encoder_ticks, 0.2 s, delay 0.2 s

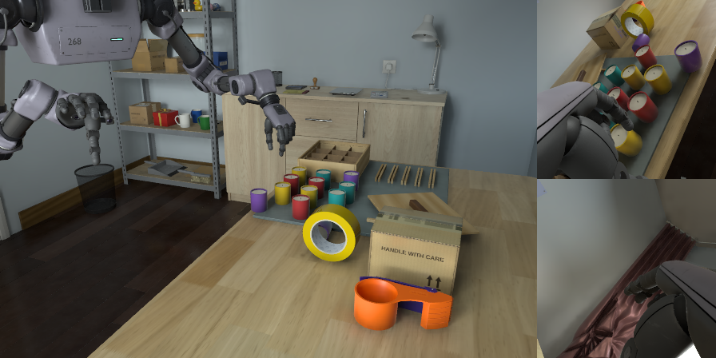R joints -17 9 140 146 36 -149, 475 -245 296, 80 -29 -53, 53 -7 84, 96, tips 15 -12 123, 26 105 124, 5 106 125, -16 106 122, -40 102 103. L joints -20 45 124 36 -58 9, 397 376 116, 0 -1 -100, -96 26 0, 35, tips 15 -12 124, 24 -81 126, 5 -44 74, -11 -40 66, -27 -38 59. Torso joints 459. Base. Camera 1226 -632 496, -61 71 -35, 76 65 -2
1853,2150,3645,3707,2456,350,96,15,-12,123,26,105,124,5,106,125,-16,106,122,-40,102,103,1819,2555,3457,2461,1384,2152,35,15,-12,124,24,-81,126,5,-44,74,-11,-40,66,-27,-38,59,459,0,0,2048

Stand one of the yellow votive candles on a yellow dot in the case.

1854,2150,3645,3708,2456,350,96,15,-12,123,26,105,124,5,106,125,-16,106,122,-40,102,103,1871,2412,3442,2270,1282,2276,35,15,-12,124,23,-81,126,5,-44,74,-12,-41,65,-27,-38,59,459,0,0,2048
